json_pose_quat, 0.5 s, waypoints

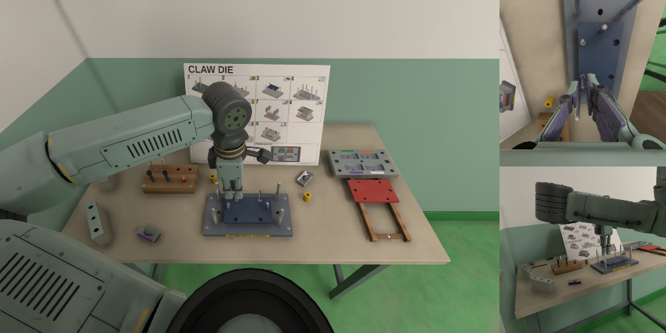R 557 41 82, 1 0 -100, -100 0 -1, 13. Base. Head 0 49. Camera 234 0 545, 66 0 -76, 0 -100 0
{"arm": {"position": [0.557, 0.041, 0.082], "rotation": [0.003, -0.706, 0.708, -0.001], "gripper": 0.013}, "base": [0.000, 0.000, 0.000], "head": [0.001, 0.856]}

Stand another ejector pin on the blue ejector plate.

{"arm": {"position": [0.580, 0.088, 0.129], "rotation": [0.000, -0.706, 0.708, 0.000], "gripper": 0.017}, "base": [-0.001, 0.000, 0.000]}
